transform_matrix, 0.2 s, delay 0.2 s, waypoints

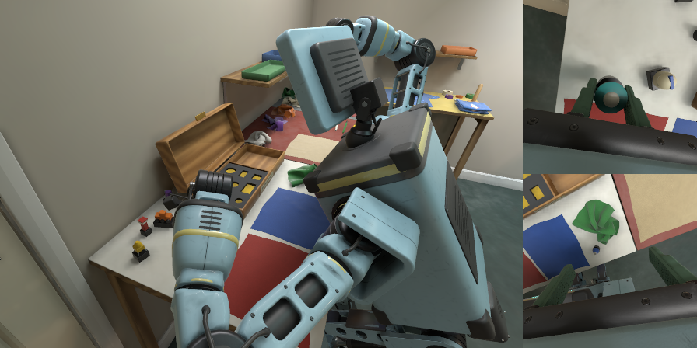R 347 -257 1110, 0 0 -100, 0 -100 0, 110. L 411 358 865, 26 4 -96, 19 -98 1, 39. Base. Camera 60 650 1374, 44 -71 -55, -84 -54 3
right matrix: 1.000 0.000 0.001 0.347 0.000 -1.000 0.000 -0.257 0.001 0.000 -1.000 1.110; gripper: 0.110
left matrix: 0.948 0.186 0.259 0.411 0.181 -0.983 0.044 0.358 0.263 0.005 -0.965 0.865; gripper: 0.039
base: 0.000 0.000 0.000

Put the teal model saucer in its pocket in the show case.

left matrix: 0.952 0.178 0.250 0.434 0.171 -0.984 0.047 0.310 0.254 -0.002 -0.967 0.916; gripper: 0.034
base: -0.001 0.000 0.000
